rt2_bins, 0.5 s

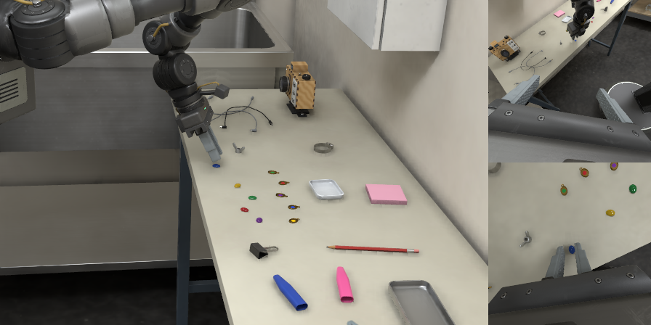R 456 -402 832, 18 -43 -89, -92 -38 0, 20. L 526 24 1047, -3 -78 -62, -90 29 -32, 110. Camera -1019 -1213 1571, 82 41 -41, 47 -88 5

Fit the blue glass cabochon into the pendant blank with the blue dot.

0 128 123 120 128 128 130 208 128 128 128 128 128 128 0
